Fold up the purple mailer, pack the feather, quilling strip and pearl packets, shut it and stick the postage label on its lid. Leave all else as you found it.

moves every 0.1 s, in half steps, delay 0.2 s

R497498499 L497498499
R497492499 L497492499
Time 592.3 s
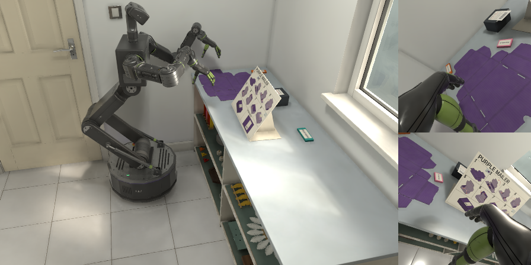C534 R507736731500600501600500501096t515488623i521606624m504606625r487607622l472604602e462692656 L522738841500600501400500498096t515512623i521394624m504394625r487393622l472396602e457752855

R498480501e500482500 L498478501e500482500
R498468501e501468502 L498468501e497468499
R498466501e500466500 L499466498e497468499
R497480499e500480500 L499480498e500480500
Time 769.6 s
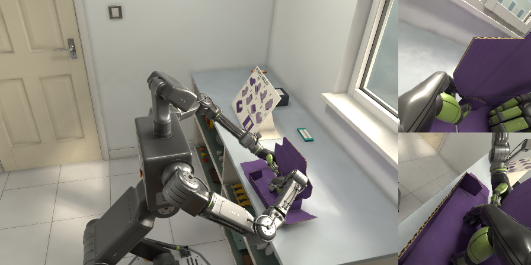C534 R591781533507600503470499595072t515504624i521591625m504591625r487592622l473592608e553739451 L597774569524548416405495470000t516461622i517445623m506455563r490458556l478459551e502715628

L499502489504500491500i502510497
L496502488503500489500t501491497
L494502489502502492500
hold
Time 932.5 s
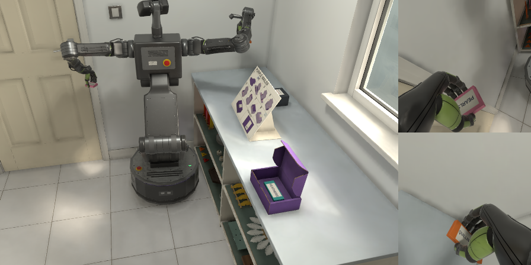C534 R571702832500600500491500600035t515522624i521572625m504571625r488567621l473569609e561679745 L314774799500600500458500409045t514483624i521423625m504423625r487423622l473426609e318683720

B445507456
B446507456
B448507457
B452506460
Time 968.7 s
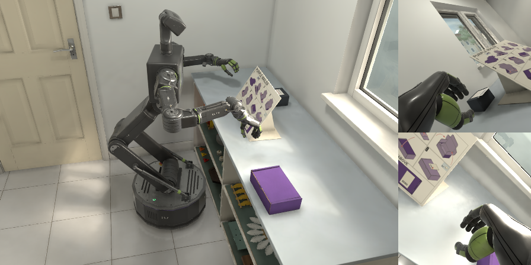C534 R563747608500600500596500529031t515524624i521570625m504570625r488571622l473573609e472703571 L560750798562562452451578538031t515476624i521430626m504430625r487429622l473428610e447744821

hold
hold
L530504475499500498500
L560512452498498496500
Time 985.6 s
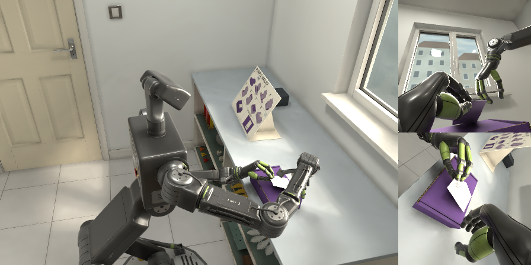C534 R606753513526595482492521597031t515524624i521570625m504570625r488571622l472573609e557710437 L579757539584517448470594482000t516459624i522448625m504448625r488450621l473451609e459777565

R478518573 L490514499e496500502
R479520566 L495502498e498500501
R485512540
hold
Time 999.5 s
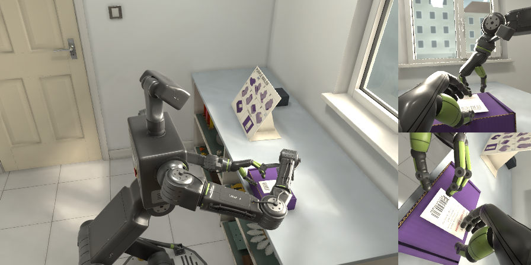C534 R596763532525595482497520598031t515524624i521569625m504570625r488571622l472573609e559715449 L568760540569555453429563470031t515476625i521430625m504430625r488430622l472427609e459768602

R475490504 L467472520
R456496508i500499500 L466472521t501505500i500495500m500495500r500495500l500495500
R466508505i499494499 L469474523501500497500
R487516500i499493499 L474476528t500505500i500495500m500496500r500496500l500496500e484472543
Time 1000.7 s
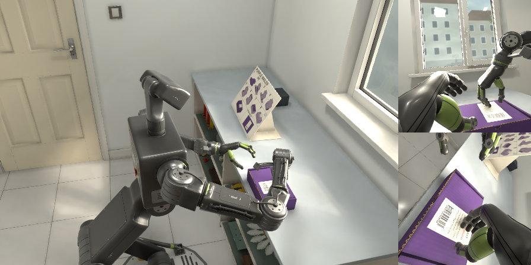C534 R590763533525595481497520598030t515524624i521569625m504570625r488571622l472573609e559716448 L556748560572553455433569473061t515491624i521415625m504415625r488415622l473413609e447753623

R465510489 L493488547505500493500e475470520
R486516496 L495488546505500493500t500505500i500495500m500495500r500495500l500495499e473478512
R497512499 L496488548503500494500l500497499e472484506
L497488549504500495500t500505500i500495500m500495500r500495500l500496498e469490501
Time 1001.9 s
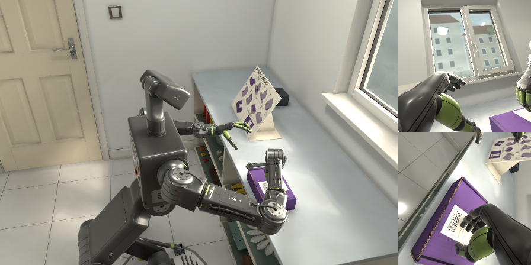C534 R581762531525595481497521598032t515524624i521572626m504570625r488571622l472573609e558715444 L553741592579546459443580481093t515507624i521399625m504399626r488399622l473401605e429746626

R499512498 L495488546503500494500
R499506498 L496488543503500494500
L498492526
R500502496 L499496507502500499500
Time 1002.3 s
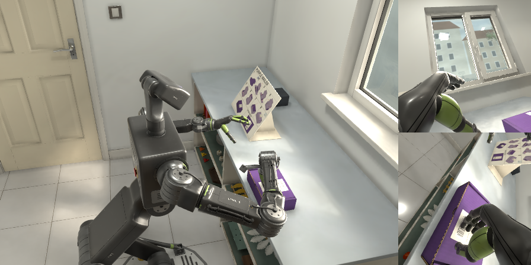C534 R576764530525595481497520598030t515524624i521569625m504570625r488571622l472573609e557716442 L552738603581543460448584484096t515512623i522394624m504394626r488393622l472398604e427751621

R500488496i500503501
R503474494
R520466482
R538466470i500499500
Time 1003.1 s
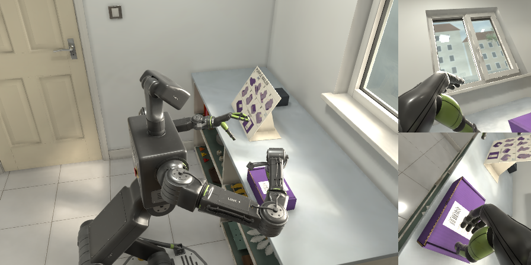C534 R583756525525595481497521598031t515524624i521570626m504570625r488571622l472573609e557712439 L552738607582542461449585486096t515512623i522394624m504394626r488393622l472399604e427752620

R525482480
R507492492
hold
hold
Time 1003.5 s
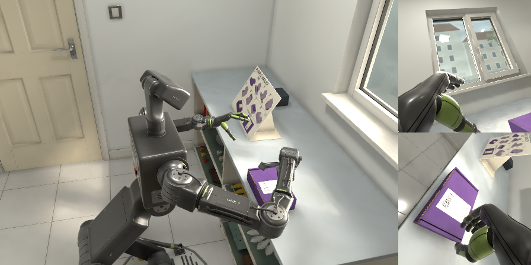C534 R592751518525595481497520598031t515524624i521570626m504570625r488571622l472573609e557709436 L552737607582542461449585486096t515512623i522394624m504394626r488393622l472399604e427752620

hold
hold
R499500498
L500498496
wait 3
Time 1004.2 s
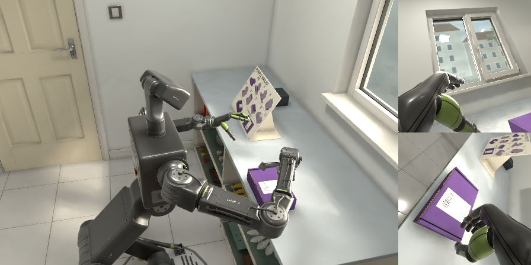C534 R592751518525595481497521598031t515524624i521570626m504570625r488571622l472573609e557709436 L552738607582542461449585485096t515512623i522394624m504394626r488393622l472399604e427752620

R508510523
R517522545
R520528555 L500498500
R519526553
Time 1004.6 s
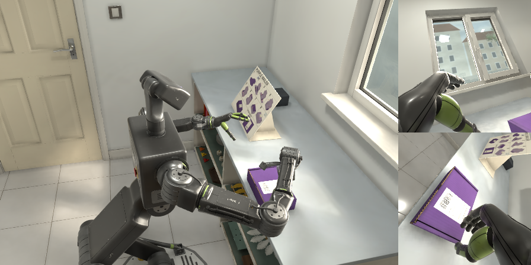C534 R593753522525595481497521598031t515524624i521570626m504570625r488571622l472573609e557710438 L552737606582542461449585486096t515512623i522394624m504394626r488393622l472399604e427752620

R517530548
R512534539
R505532522
R500524504e500506509
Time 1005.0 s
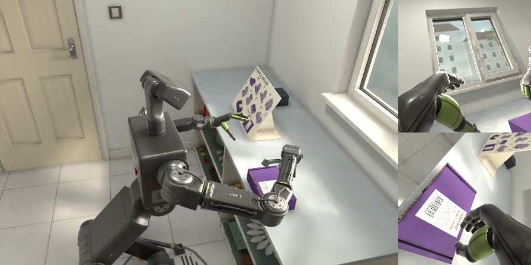C534 R598760533524595480497521598031t515524624i521570626m504570625r488571622l472573609e560713450 L552738607582542461449585485096t515512623i522394624m504394626r488393622l472399604e427752620

hold
R499508494
Ri501503501
hold
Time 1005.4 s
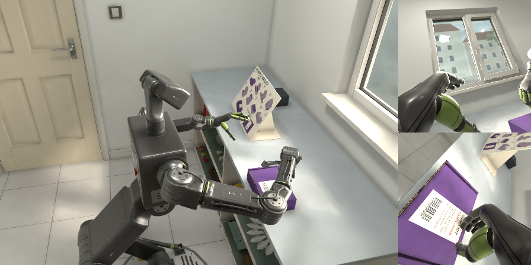C534 R598763536525595481497520598030t515524624i520567625m504570625r488571622l472573609e560714454 L552737606582542461449585485096t515512623i522394624m504394626r488393622l472399604e427752620

Ri501504501
Ri501505501
Ri501506501
hold
R498504492i501506501
R498488492i501507501
R498472492498502501500t500497500i501509501m500503500r500502500l500502500
R498470479503512501500i500504500
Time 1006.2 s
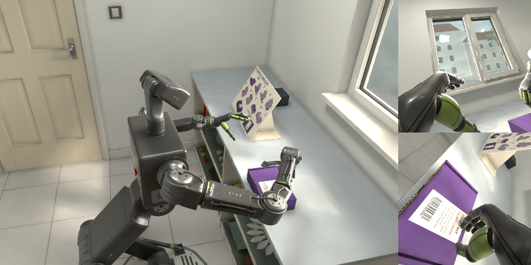C534 R598763535525595481497520598031t515524624i521570625m504570625r488571622l472573609e560714453 L552737606582542461449585485096t515512623i522394624m504394626r488393622l472399604e427752620

R496478463504520500500t500495501m500505501r500505500l500505500
R496486454505524502500i499499500
R498488454505524502500t500495500i499502500m500505500r500505500l500505500
R498488454505524502500
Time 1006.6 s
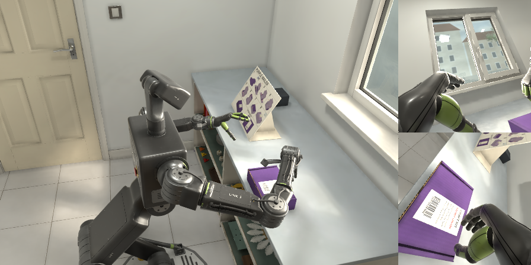C534 R598758530522595481507518598040t515520624i522576626m504574625r488574622l473577609e559713449 L552737606582542461449585485096t515512623i522394624m504394626r488393622l472399604e427752620

R497488456508524502500t500496500i500504500m500504500r500504500l500504500
R496488454507524501500t500497500m500503500r500503500
R496488454505524502500t500495500i500505500m500505500r500505500l500505500
R496488454505524502500
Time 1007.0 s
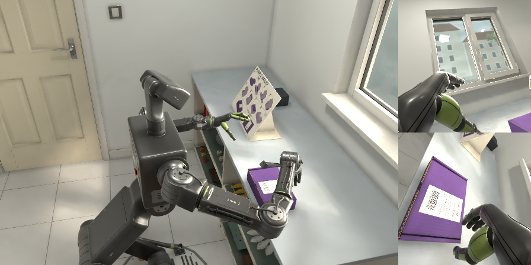C534 R597756520518597482525513596049t515515624i521579626m504579625r488579622l473582609e557713438 L552737606582542461449585485096t515512623i522394624m504394626r488393622l472399604e427752620

R497490456505524502500t500495500i500505500m500504500r500505500l500504500e485490460
R497490456505524502500m500503500l500503500
R496488454506524503500t500495500i500505500m500505500r500505500l500503500
R494488455506524503500
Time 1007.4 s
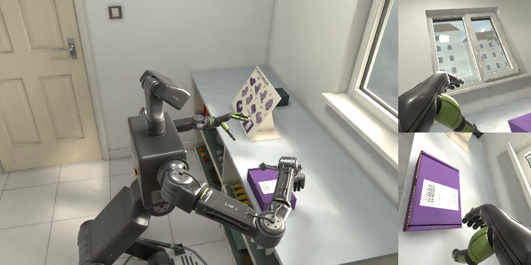C534 R596754511514598483542510590059t515510624i521584626m504584625r488585622l472587609e554712429 L552737606582542461449585485096t515512623i522394624m504394626r488393622l472399604e427752620

R496488454505524502500t500495500i500505500m500505500r500505500l500504499
R496488454505524502500
R497488456505524502500t500495500i500504500m500505500r500505500l500505498
R497488456505524502500i500503500
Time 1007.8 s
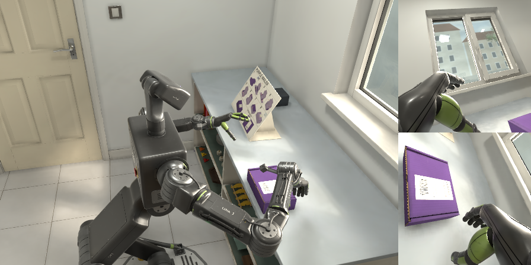C534 R596751501509599486558506581070t515505624i521590626m504589625r488590622l472591609e549711420 L552737606582542461449585486096t515512623i522394624m504394626r488393622l472399604e427752620

R496490454505524502500t500495500i500505500m500505500r500505500l500504498
R494490455505524502500
R494488455505524502500t500495500i500505500m500505500r500504500l500504498
R497488456505524502500m500503500l500502499
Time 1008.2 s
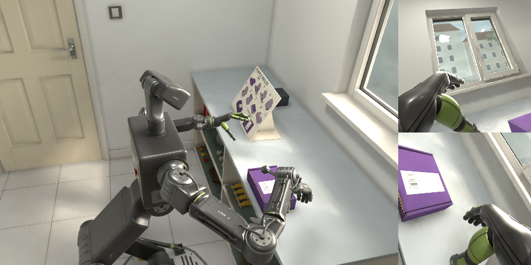C534 R595749491505599489572503569081t515499624i521595626m504595625r488596622l472596606e544710412 L552737606582542461449585486096t515512623i522394624m504394626r488393622l472399604e427752620

R497488456505524502500t500495500i500504500m500505500r500505500l500502499
R495488457505524502500m500503500
R496490454505524502500t501496499i500504499m500505500r500505500l500503499
R496490454505524502500
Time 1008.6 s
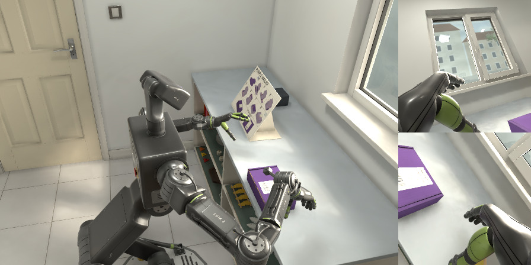C534 R594747482503600493584501555092t514493624i521601626m504600625r488601622l472599605e538708406 L552737606582542461449585486096t515512623i522394624m504394626r488393622l472399604e427752620

R497488456507524501500t500496499i500504499m500505500r500504500l500504498
R497488456507524501500
R496490459505522502500
R496492475504514503500
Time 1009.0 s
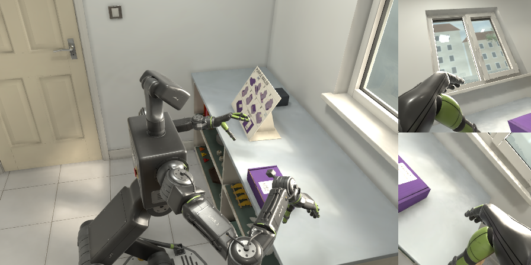C534 R593745472501600498592500538096t515489623i521605624m504605625r488606622l472603603e532706400 L552737606582542461449585486096t515512623i522394624m504394626r488393622l472399604e427752620

R498496492501506502500
hold
hold
hold
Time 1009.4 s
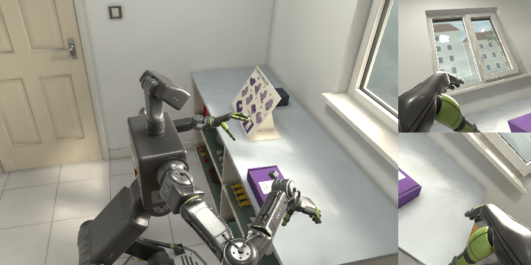C534 R592744468500600500595500530096t515488623i521604625m504606625r488607622l472604602e528705397 L552737606582542461449585486096t515512623i522394624m504394626r488393622l472399604e427752620

hold
hold
hold
hold
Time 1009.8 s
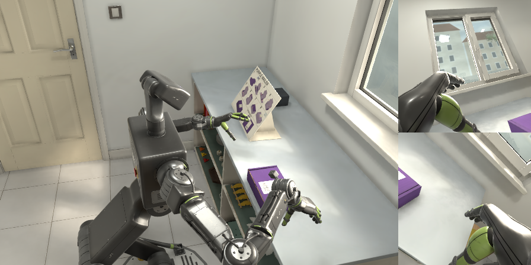C534 R593744468500600500595500530096t515488623i521604625m504606625r488607622l472604602e528705397 L552737606582542461449585486096t515512623i522394624m504394626r488393622l472399604e427752620

hold
hold
hold
hold
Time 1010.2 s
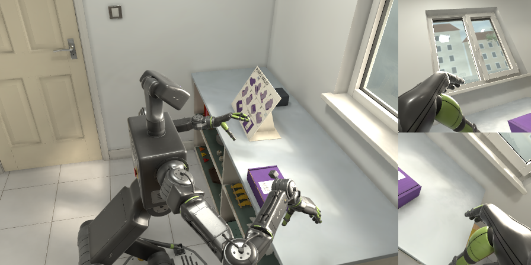C534 R593744468500600500595500530096t515488623i521604625m504606625r488607622l472604602e528705397 L552737606582542461449585486096t515512623i522394624m504394626r488393622l472399604e427752620

done
